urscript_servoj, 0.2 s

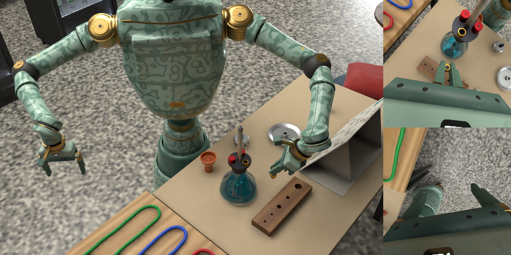R joints 51 68 -59 105 104 -101 64, 415 -390 213, 0 0 -100, 0 -100 0, 110. L joints 64 57 -73 76 139 -97 -70, 455 324 211, -20 -50 -84, -93 36 1, 11. Torso joints 387. Base. Camera 1341 94 1213, -75 -3 -67, 1 100 -6
servoj([0.8852, 1.1895, -1.0256, 1.8265, 1.8133, -1.7625, 1.1219]) # right
rq_move(0) # right
servoj([1.1215, 0.9957, -1.2761, 1.3271, 2.4263, -1.6989, -1.2140]) # left
rq_move(229) # left
set_torso([0.387])
set_base([0.000, 0.000, 0.0000])

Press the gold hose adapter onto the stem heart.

servoj([0.8866, 1.1909, -1.0250, 1.8284, 1.8152, -1.7638, 1.1230]) # right
servoj([1.2379, 0.9795, -1.3421, 1.4715, 2.5142, -1.8687, -1.1691]) # left
rq_move(254) # left
set_base([0.000, 0.000, 0.0002])
